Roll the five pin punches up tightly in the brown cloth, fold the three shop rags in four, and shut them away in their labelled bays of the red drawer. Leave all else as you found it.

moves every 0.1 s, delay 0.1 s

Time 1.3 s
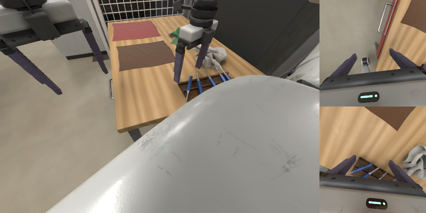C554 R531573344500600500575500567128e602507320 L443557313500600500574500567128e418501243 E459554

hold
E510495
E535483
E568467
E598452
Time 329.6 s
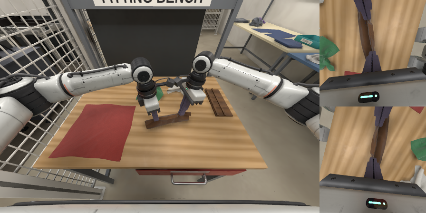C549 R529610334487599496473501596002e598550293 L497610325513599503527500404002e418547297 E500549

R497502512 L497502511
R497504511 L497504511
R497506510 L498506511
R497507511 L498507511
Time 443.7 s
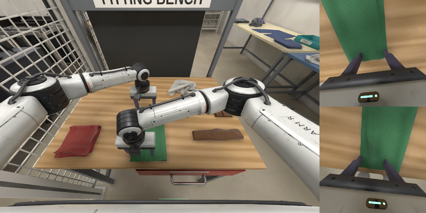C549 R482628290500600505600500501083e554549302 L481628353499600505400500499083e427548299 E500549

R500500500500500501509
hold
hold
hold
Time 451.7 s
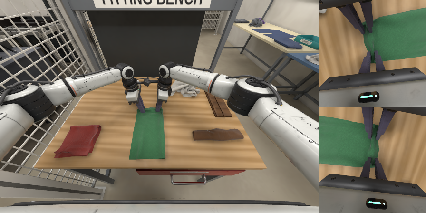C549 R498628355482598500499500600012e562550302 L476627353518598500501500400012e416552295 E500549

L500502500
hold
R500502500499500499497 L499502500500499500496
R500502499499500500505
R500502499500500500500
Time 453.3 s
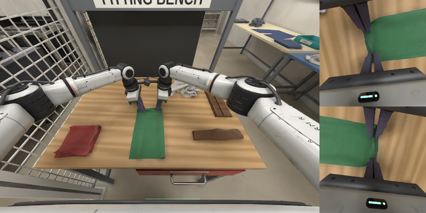C549 R498628355482598499499500600002e561550302 L476627353517599501502500400009e416552296 E500549

R500495495 L499495496
R500492495 L500492495
R501490494 L501491493
R501489492500500500500 L500490491
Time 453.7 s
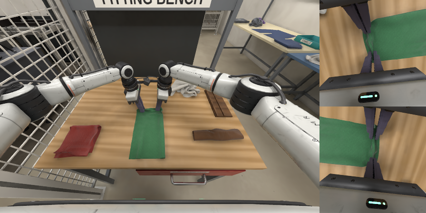C549 R498625353483598500499500600002e564549302 L476625351517599501502500400009e415551295 E500549

R500487489 L500487490e491491498
R500486487 L500486488e491490498
R500486487 L500486488
R501487488 L501486488
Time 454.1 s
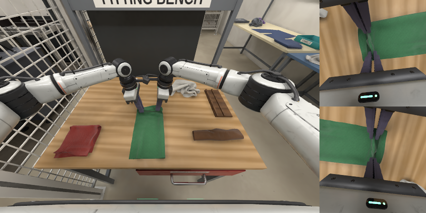C549 R499619348482598500499500600002e569546302 L476620346517599501502501400009e411548294 E500549

R501488488 L500487489
R500492493 L500492493
hold
R500500500
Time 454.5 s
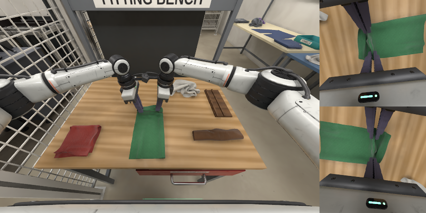C549 R499615345482598500499500600002e572544302 L476615342517599501502500400009e408546293 E500549

hold
R500501501 L500501501
R500506505 L500506505
R500511509 L500511509
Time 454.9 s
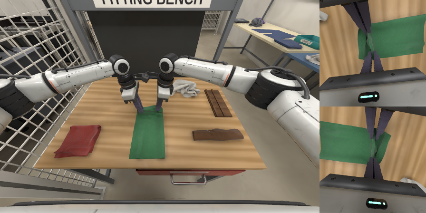C549 R499615345482598500499500600002e572544302 L476615343517599500502500400009e408546293 E500549

R499512512 L499512511
R499512512 L499512511
R499512511 L499512511
R500512512 L500512511
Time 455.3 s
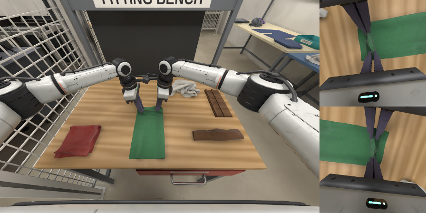C549 R498621350482598499499501600002e568547302 L476621347517599500502500400009e411548294 E500549

R500511510 L499510509
R500509507 L499508507
R500508507 L499507507
R501508507 L499507507500500500510
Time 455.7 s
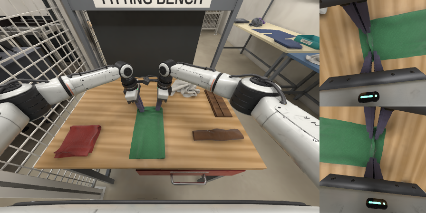C549 R498625354482598499499501600002e564549302 L476625351517599500502500400009e414550295 E500549

L499505506500500500503
L499502505500500500515
L499501504
L499501505500500500524
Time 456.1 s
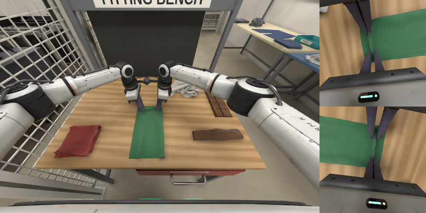C549 R499627355482598500499500600002e562550302 L475627354517598500502500400012e416551296 E500549

L499500505
L499499504
L497499503
L495500502
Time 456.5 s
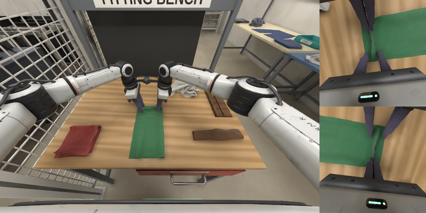C549 R499627355483598500499500600002e562550302 L475627355517598500502500400036e418551296 E500549

L493500501
L494500500
L496500500
hold
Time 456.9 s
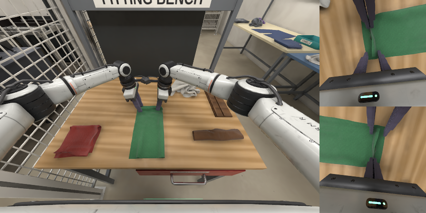C549 R499627355483598500499500600002e562550302 L472627356517598500502500400036e416551295 E500549

hold
hold
L498501501500500500503
L496501501
L497502501
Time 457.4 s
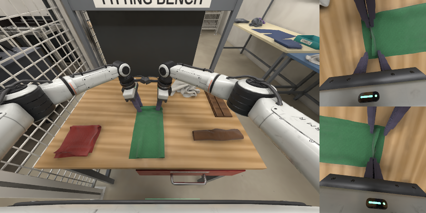C549 R498627355483598500499500600002e562550302 L471627356517598500502500400036e416551295 E500549

L499503500
L500503500
L500502500
L500502500
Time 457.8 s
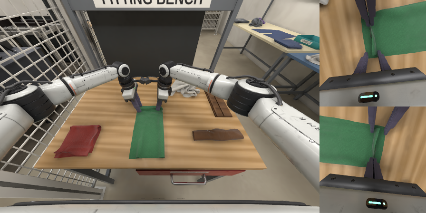C549 R498627355483598500499500600002e562550302 L471628356518598500502500400036e416552295 E500549

L500502500500500500495
L500502499
L500502498500500500490
L500502497
L500502497500500500490
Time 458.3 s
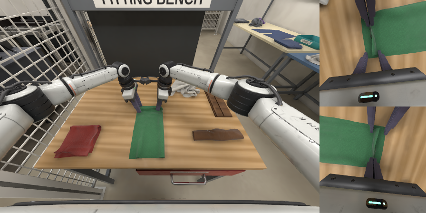C549 R498627355483598500499500600002e562550302 L471628356518598500502500400039e415552295 E500549

L500502497
L499502497500500500490
L499502497500500500490e498496501
L499502496499500500490e498497500
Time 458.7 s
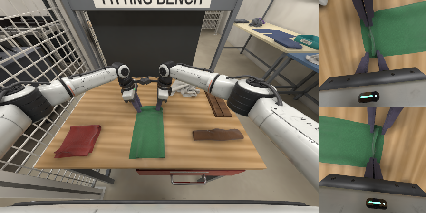C549 R498627355483598500499500600002e562550302 L471628355518598501502500400029e414552295 E500549

Re499497501 L499502496499500500490
L499502497500500500492
L500502497
L500502497500500501497
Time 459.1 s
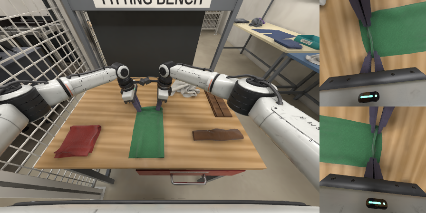C549 R498627355483598500499500600002e562550302 L471628354518598500502500400011e413551294 E500549

L500502497
L500502497
L499502497
L499502497499500500495
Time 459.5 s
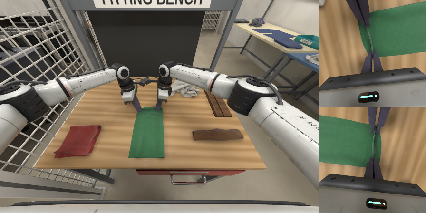C549 R498627355482598500499500600002e562550302 L471628353517599501502500400007e413551294 E500549

hold
L500502499500500500500
hold
hold
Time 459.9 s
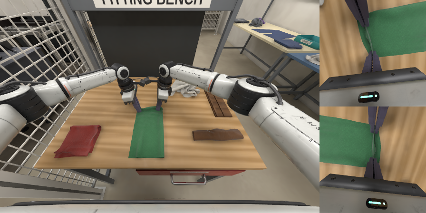C549 R498627355482598500499500600002e562550302 L471628352517599500502500400003e412551294 E500549

hold
R500498498 L500499497
R499495496 L500495495
R500494495 L499492494
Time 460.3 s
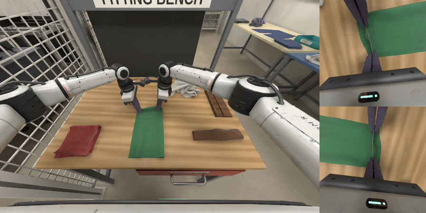C549 R498626354483598500499500600002e562549302 L471627351517599500502500400003e412551294 E500549

R500493495 L500490494
R500491492 L500489492
R500489489 L500488490
R500488488 L500487489
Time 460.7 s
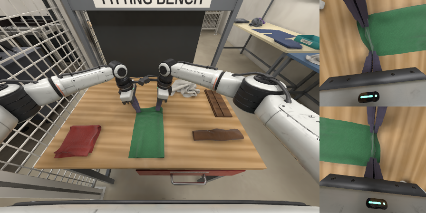C549 R498623351483598500499500600002e566548302 L471623348517599501502500400003e409549293 E500549

R500487488 L500487489
R501487488 L500488489
R501488488 L500488489
R500489488 L500487489
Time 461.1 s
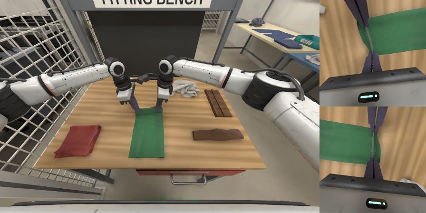C549 R499617346482598500499500600002e571545302 L471617343517599501502500400003e405547291 E500549

R500489489e507490500 L500488489
R500493493e504493500 L500493493
R500498498
hold
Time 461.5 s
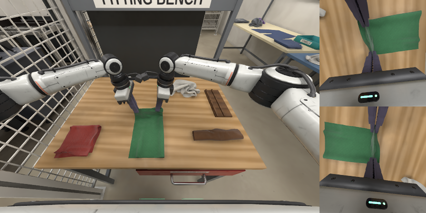C549 R499613342482598500499500600002e574542302 L471613339517599501502500400003e402545290 E500549

hold
hold
R500493492501500500500 L500494493
R500486485 L500488486501500500500
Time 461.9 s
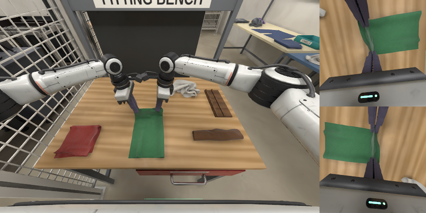C549 R499613342482598500499500600002e573542302 L471613339517599500502500400003e403545290 E500549

R501483482502500500500 L500485484502500500500
R501484482 L500486484502500500500
R500485483501500500500 L500486484
R500485483501500500500 L500486484501500500500e492492495
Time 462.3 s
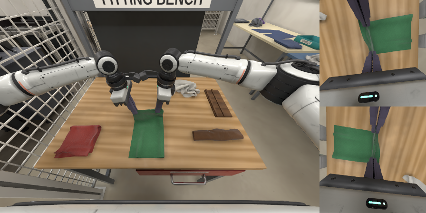C549 R499606334482598503499497600002e579539302 L471607332517598504502503400003e398543287 E500549

R500484482501500500500 L500486484e492490495
R500486482501500500500 L500488484501500500500
R500494483502499499500 L500495485501500500500
R500502485e503495499 L500502487502500500500
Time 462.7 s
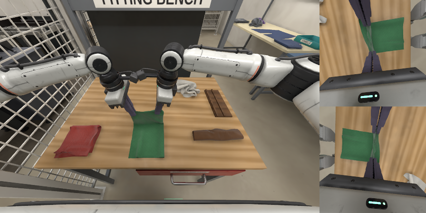C549 R499599327482598505499494600002e582535301 L471601325517598506502506400003e394539285 E500549

R500506486501500500500 L500506488502501500500
R500506486502500501500 L500506488502501500500
R500509485503500500500 L500509487502500500500
R500512484503500500500 L500512486503500500500
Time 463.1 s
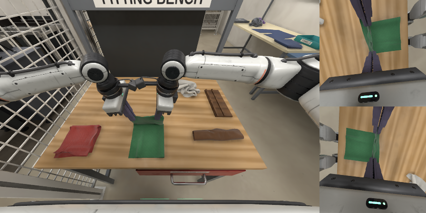C549 R499602320482598508498491600002e584534300 L471603319517598509501509400003e392540282 E500549

R500514484502500500500 L500513485503500500500
R500514485502500500500 L501513485502500500500
R500514485503500500500 L501513486502500500500
R500514485503500500500 L500513486503500500500
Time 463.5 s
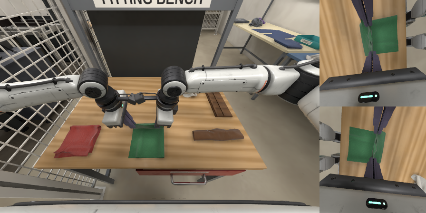C549 R499608313482598513498487599002e586537300 L471609313517598513501513401003e389543280 E500549

R500514485503500500500 L500512485503500500500
R500513485503500500500 L500512485503500500500
R500512486503500500500 L500512487503500500500
R500512487502500500500 L501512488503500500500
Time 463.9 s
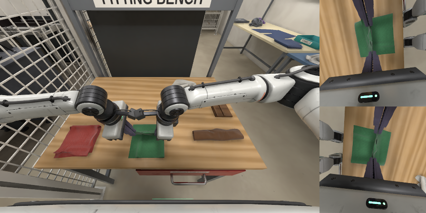C549 R499614306482597517499482598002e586540300 L471614307517597518501518402003e387546277 E500549

R500512487502500500500 L501511488502500500500
R500512487503500500500 L500510489503500500500
R500511488503500500500 L500511488503500500500
R500511488503500500500 L500511488503500500500
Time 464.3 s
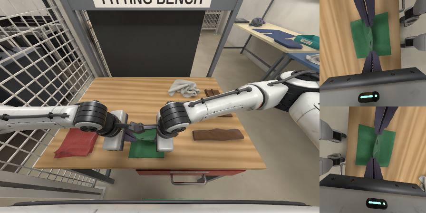C549 R499619301482596521499478598002e584543300 L472619301517596522501522402003e386549276 E500549

R500511487503500500500 L500511488503500500500e499506497
R500511488503500500500 L500510489503500500500e499504498
R500507493 L500506493
hold
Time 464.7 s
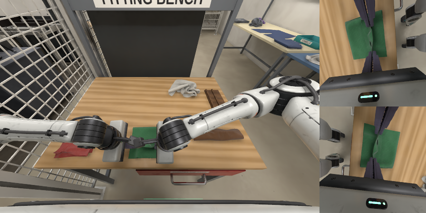C549 R499624295482595525499474597002e582547300 L472624296517595526502526403003e386552275 E500549

hold
R500499500
R500499500500500500510 L501500500500500500510
R500500498499500500508 L500500497499500500507
R500500495498500500518 L500500495498500500517
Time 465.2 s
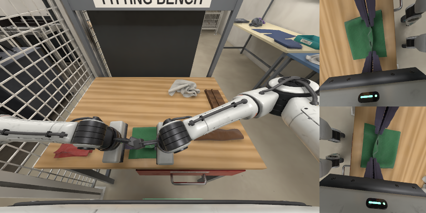C549 R499624295482595525499474597002e582547300 L472624296517595526502526403003e386552275 E500549

R500500494497500500500 L500500494497500500500
R500500494497500500528 L500500494497500500527
R501500494497500500500 L500500495497500500500
R501500494497500500510 L500500495497500500515
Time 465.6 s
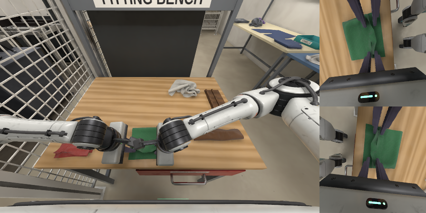C549 R499624293482596521499478598030e582548300 L472624294517596522502522402025e386552275 E500549

R500500494497500500500 L500500494497500500500
R500499495497500500500 L500499494497500500500
R500494496496500499500 L500494496496500500500
R500489497495500499500e502490501 L499488498495500500500
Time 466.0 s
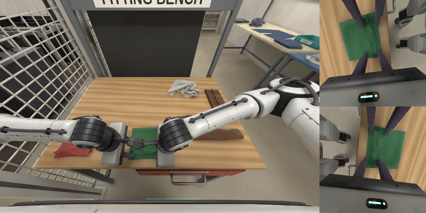C549 R499624290482597517498483598040e583548300 L472624291517597517502517402040e386551275 E500549

R501487498494500500500e504490500 L498486498494500500500
R501487499495500500500e505492500 L499487498495500500500
R500492499497500500500e501496500 L500493498497500500500
Re500499500
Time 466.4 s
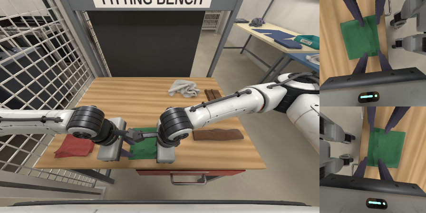C549 R500618289483598509498490600040e584544300 L472619290517598510502510400040e385548275 E500549

L500500500
hold
R500500502499500500488 L500500502499500500488
R499500511497500500500 L501501510497500500500
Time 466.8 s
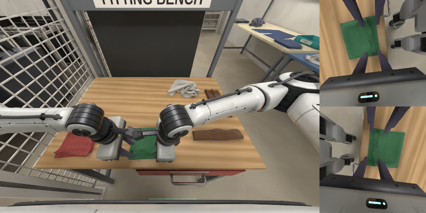C549 R500618289483598508498491600040e584544300 L472618290517598509502508400040e385548275 E500549

R498500522495500500476 L503501519495500500476
R498501526494500500500 L503501523494500500500
R498501527494500501477 L503501524494500500467
R497500527494500501500 L503500524494500500500
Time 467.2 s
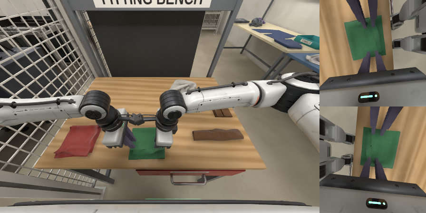C549 R499618298483599500498499600006e585544300 L472619298517599501502501400008e388547278 E500549

R498502525494500500495 L503502522495500500495
R499512516496500500500 L501513514496500500500
R499522506 L500522506
R499519501500500500500 L500518501
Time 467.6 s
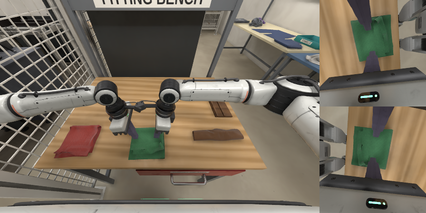C549 R498622307482598493498507600000e583547300 L473622306517598493501493400000e392549282 E500549

R500511501e499502500 L500509500
R500507500 L500506500
R500505500500500500510 L500505500501500500510
R500503498500500500509 L500503498502500500509
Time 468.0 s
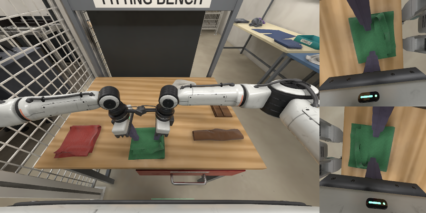C549 R498627307483598493498507600000e583549300 L473627306517598494501493400000e393551282 E500549

R500501496501500500515 L500501496502500500515
R500501495502501500500 L500501495
R501501496502501500515 L500501495501500500525
R501500496502500500500 L499501496
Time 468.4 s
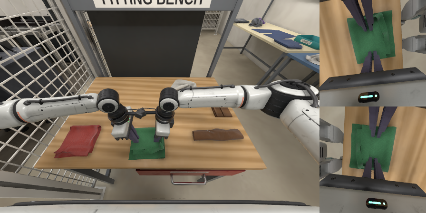C549 R498627306482598495499505600016e583549300 L473627305517598496501496400008e392552281 E500549

R500501495501500500510 L499501494501500500527
R500501494501500500500 L500501494
R500501494501500500510 L500502494500500500510
R500501494 L500501494500500500500e498498499
